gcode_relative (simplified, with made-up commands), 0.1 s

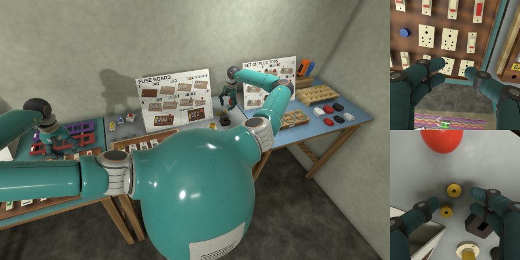R 501 -416 63, 0 -1 -100, -87 -49 0, 39, tips 0 -29 145, 12 27 147, -12 27 147. L 298 436 173, 1 0 -100, 8 -100 0, 25, tips 0 22 145, 12 -21 146, -12 -21 146. Base. Camera -331 162 856, 63 -28 -72, -35 -93 6

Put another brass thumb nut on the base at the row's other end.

T1 G91 G1 X0.0 Y0.0 Z-2.0 A0.0 B0.0 C0.2 S39.4
T2 G91 G1 X0.0 Y0.0 Z0.0 A0.0 B0.0 C0.0 S25.3
